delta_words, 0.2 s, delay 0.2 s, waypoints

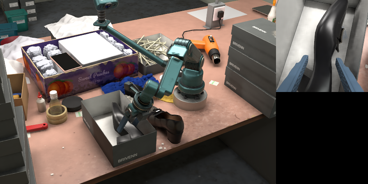R -32 789 967, -34 90 26, 78 12 61, 60. Camera 850, 0 55 84, 100 -1 0

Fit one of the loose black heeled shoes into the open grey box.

R left 2 down 5 away 2 close 59
